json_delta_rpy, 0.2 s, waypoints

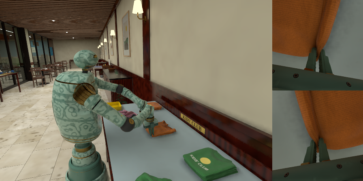R 534 -75 19, 11 0 -99, 99 4 11, 8. L 528 76 19, 11 1 -99, -99 -3 -11, 9. Base. Camera 125 -1171 659, 25 94 -23, 97 -26 -3

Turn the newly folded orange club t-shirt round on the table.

{"right": {"position": {"x": 1.9, "y": -0.5, "z": 0.0}, "rotation": {"roll": 0.2, "pitch": 0.4, "yaw": -0.2}, "grip": 0.06}, "left": {"position": {"x": 2.5, "y": 1.4, "z": 0.0}, "rotation": {"roll": 0.0, "pitch": 0.5, "yaw": 0.2}, "grip": 0.06}, "base": {"forward": 0.2, "left": 0.2, "turn_left": 0.0}}
